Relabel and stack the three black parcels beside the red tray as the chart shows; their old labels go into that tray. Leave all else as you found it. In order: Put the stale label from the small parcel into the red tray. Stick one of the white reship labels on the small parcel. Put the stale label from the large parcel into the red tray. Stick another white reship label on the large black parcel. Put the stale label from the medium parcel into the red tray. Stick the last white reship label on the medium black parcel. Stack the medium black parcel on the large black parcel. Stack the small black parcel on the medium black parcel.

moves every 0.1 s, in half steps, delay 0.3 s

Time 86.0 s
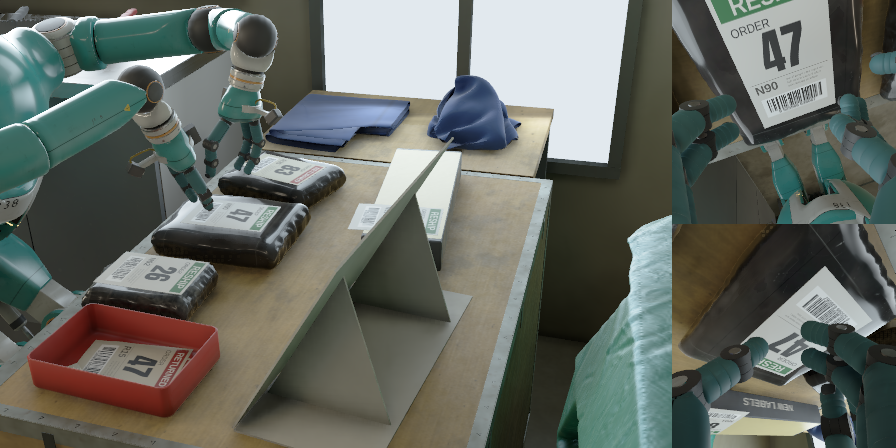C527 R438653577527592528456486589024t500480644i512520646m488520646e374610505 L449648597473596490451477416069t500544646i512457646m488458647e435604671

R493498525506574510500 L529508533510428527500
R494500526508574506500 L529510533510432527500
R493502528510574502500 L527510532510436527500
R494504526510574498500 L521508525508450521500e498502528
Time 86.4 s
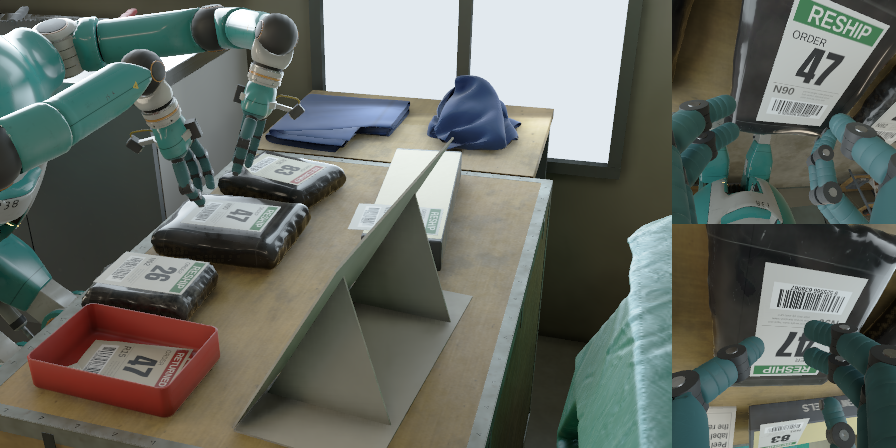C527 R436652583527595514510482598029t500476645i512523647m488523647e381606512 L454649603467592480507481402069t500544646i512457646m488458647e436606679

R493504523509574495500 L514506518504466515500e500498520
R493504523511574492500e520490532 L507502508503482508500
R493504525511574490500
R493502525511574490500
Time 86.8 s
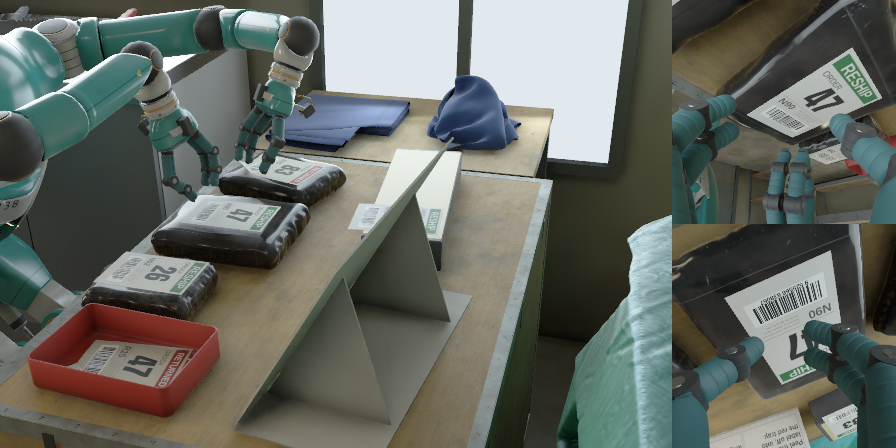C527 R435652588530595504560477577029t500476645i512523647m488523647e386605519 L459650609462587469553493415069t500544646i512457646m488458647e436607686

R493506523511574492500 L498504499500500500500
R495504524509574491500
R495504524510574489500e524502551 L500500500
R495504524510572489500e518478551
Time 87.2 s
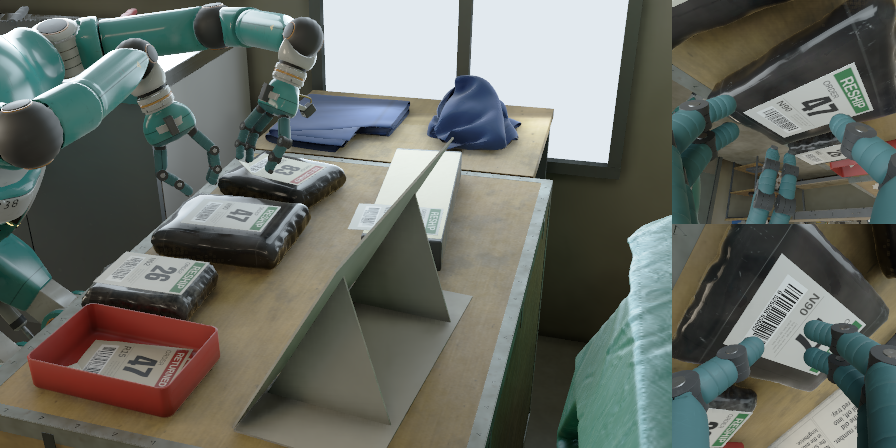C527 R434653593536593493589468533029t500476645i512523647m488523647e391604527 L460650610462586467560496420069t500544646i512457646m488458647e435607687

R495504524510572489500e515462553
R496502522510570489500e511460552
R495506520511564492500e506462547 Le500498500
R497502516508550493500e503470535
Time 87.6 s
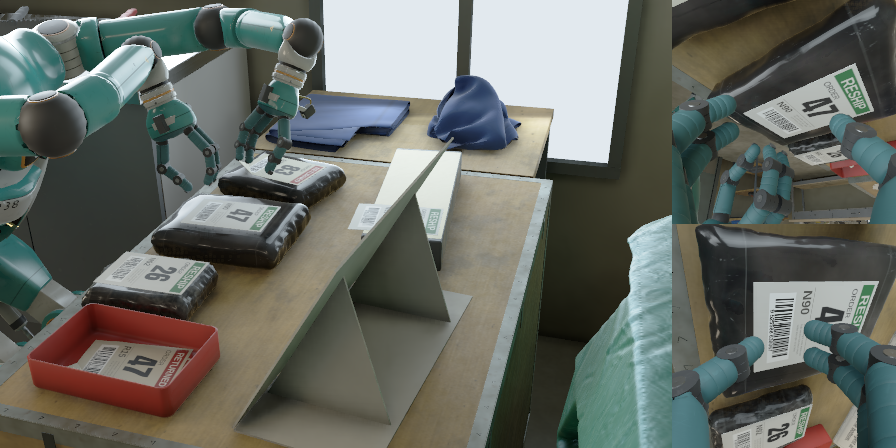C527 R433654598534592479590462480029t500476645i512523647m488523647e396603538 L460651610462586467560496420069t500544646i512457646m488458647e435607687

R498502510504534495500e505490522 Le503512499
R500498504504518497500e501494512
R499502502
hold
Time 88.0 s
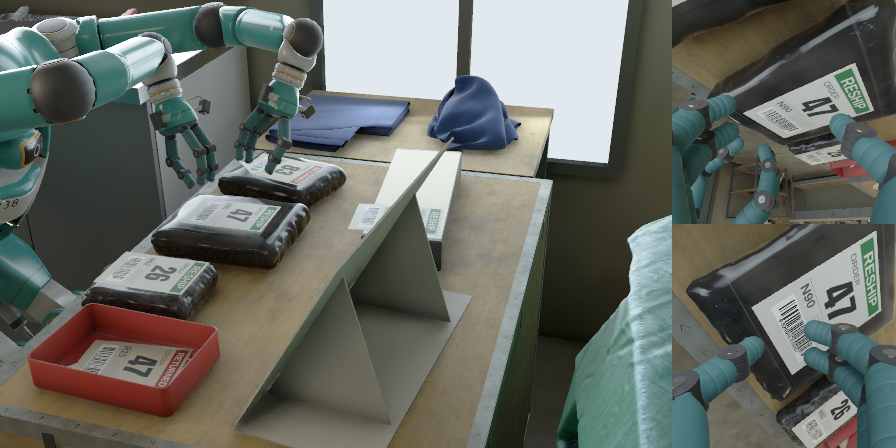C527 R432655602528591470569459440029t500476645i512523647m488523647e398595548 L460651610462586467560496420069t500544646i512457646m488458647e435606687

hold
hold
hold
L500500500
